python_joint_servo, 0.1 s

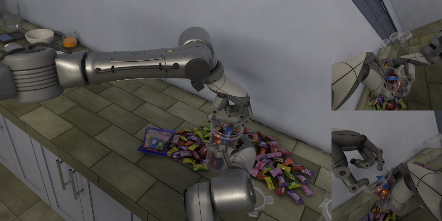R joints 31 27 -28 95 12 -38 104, 795 -136 176, 47 80 -37, 86 -51 0, 68, tips 12 9 134, 25 93 135, 7 94 135, -11 93 131. L joints 85 12 -57 54 74 -62 1, 787 -139 238, 0 0 -100, -58 82 0, 19, tips 16 -26 122, 18 -76 124, 7 -47 80, -11 -43 71. Torso joints 687. Camera 222 -321 697, 67 44 -60, 59 -80 6
right.servo_j([0.546, 0.478, -0.492, 1.652, 0.211, -0.670, 1.823])
right.gripper.move(0.068)
right.move_thumb(0.012, 0.009, 0.134)
right.move_index(0.025, 0.093, 0.135)
right.move_middle(0.007, 0.094, 0.135)
right.move_ring(-0.011, 0.093, 0.131)
left.servo_j([1.485, 0.204, -1.000, 0.949, 1.297, -1.084, 0.025])
left.gripper.move(0.019)
left.move_thumb(0.016, -0.026, 0.122)
left.move_index(0.018, -0.076, 0.124)
left.move_middle(0.007, -0.047, 0.080)
left.move_ring(-0.011, -0.043, 0.071)
torso.move(0.687)

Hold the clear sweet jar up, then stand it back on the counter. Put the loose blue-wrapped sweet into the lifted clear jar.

right.gripper.move(0.053)
right.move_thumb(0.010, 0.025, 0.133)
right.move_index(0.024, 0.085, 0.135)
right.move_middle(0.007, 0.088, 0.134)
right.move_ring(-0.011, 0.090, 0.131)
left.servo_j([1.485, 0.205, -1.000, 0.950, 1.297, -1.084, 0.025])
